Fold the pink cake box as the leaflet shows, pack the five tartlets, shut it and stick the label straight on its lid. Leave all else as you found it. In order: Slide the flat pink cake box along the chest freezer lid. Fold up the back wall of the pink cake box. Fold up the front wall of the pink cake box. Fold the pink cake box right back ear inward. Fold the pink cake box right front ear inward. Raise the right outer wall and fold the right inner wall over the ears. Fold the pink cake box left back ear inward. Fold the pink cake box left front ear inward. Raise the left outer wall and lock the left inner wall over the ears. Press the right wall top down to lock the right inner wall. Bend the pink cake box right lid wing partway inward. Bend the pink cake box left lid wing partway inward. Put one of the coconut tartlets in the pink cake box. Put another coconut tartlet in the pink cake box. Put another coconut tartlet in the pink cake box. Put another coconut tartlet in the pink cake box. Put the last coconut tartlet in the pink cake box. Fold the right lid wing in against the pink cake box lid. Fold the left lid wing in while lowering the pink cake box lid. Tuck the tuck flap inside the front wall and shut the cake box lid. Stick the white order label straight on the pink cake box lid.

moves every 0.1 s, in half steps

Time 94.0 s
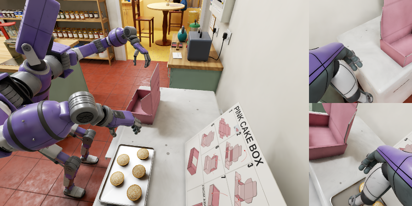C540 R471616346494599512589500546063t514508625i521586625m504586625r487586621e385583306 L477613489487594468408500538063t515493625i521414625m504414625r487414622e396598537

B507465499
B507466499
B507467499
B506471499
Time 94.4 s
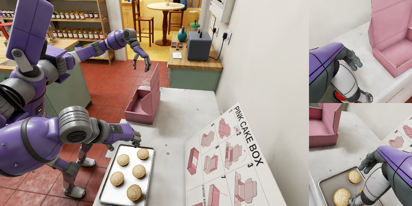C540 R472616331494599512589500546063t514508625i521586625m504586625r487586621e386583291 L478613474487594469408500538063t515493625i521414625m504414625r487414622e398598522

B505475500
B504481500
B502488500
B501494499
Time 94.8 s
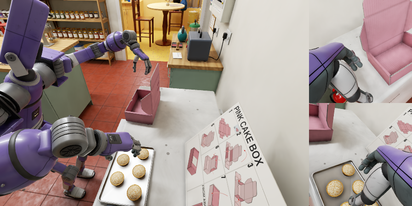C540 R472616324494599513589500546063t514508625i521586625m504586625r487586621e387583282 L478613466487594469408500538063t515493625i521414625m504414625r487414622e398598513

hold
hold
hold
hold
hold
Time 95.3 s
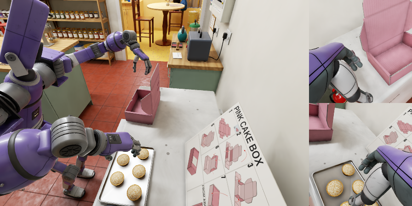C540 R472616324494599512589500546063t514508625i521586625m504586625r487586621e386583282 L478613466487594469408500539063t515493625i521414625m504414625r487414622e398598513

R497510510498480499500t501501500i500498500r500499500
R494522521498458499500t501505500i500496500m500498500
R491532528497444498500t501500500i500499500m500499500
R488536531498438496500t500499500i500501500
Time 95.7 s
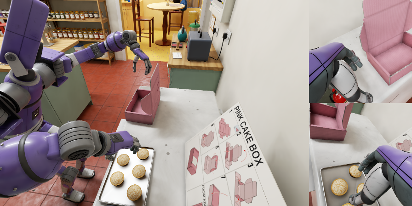C540 R471619327492599509575500567058t515511625i521583625m504585625r487585621e390586283 L478613466487594469408500539063t515493625i521414625m504414625r487414622e398598513

R488542531498436496500
R488552531497436498500e533522523
R492568524498452499500e528524519
R495576514498470499500e517530511
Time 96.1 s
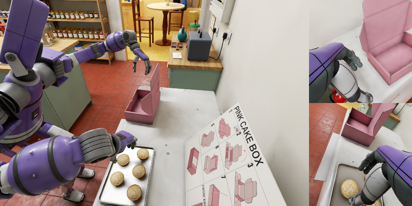C540 R469630333492600504541500591061t515509625i521585625m504585625r487585621e396591287 L478613466487594469408500539063t515493625i521414625m504414625r487414622e398598513

R496554505e508524503
R499520502500496500500e502508501
hold
hold
